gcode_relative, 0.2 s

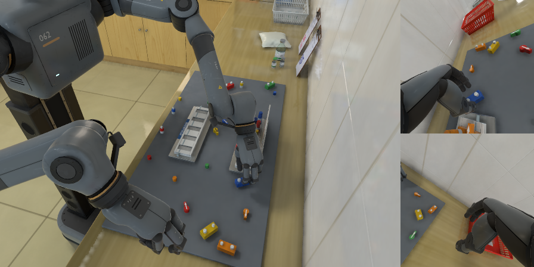R 610 -351 252, 0 0 -100, 100 3 0, 60, tips 17 9 123, 27 85 125, 6 85 125, -13 40 66. L 692 9 61, 0 0 -100, -65 76 0, 35, tips 17 -21 123, 26 -72 124, 6 -73 124, -13 -40 67. Base. Camera 786 -545 755, -29 66 -69, 92 40 0

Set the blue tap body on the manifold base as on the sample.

T1 G91 G1 X0.0 Y0.0 Z0.0 A0.0 B0.0 C0.0 S59.7
T2 G91 G1 X1.0 Y-0.9 Z-11.3 A0.0 B0.0 C0.0 S35.6
